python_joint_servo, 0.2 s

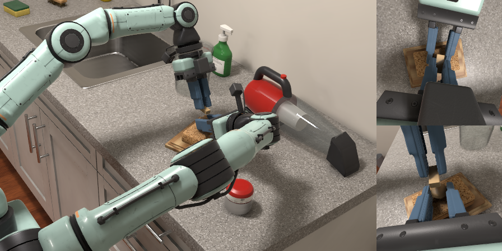R joints 2 64 25 55 26 57 82, 559 105 66, 0 91 -42, 100 0 0, 28. L joints 5 50 18 43 -6 84 -85, 558 123 113, 0 -47 -88, -100 0 0, 13. Torso joints 339. Camera -166 -738 794, 52 65 -56, 80 -59 5
right.servo_j([0.033, 1.115, 0.434, 0.952, 0.456, 1.002, 1.426])
right.gripper.move(0.028)
left.servo_j([0.088, 0.875, 0.321, 0.754, -0.113, 1.460, -1.483])
left.gripper.move(0.013)
torso.move(0.339)

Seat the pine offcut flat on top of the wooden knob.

right.gripper.move(0.023)
left.servo_j([0.097, 0.874, 0.320, 0.781, -0.113, 1.434, -1.487])
left.gripper.move(0.008)
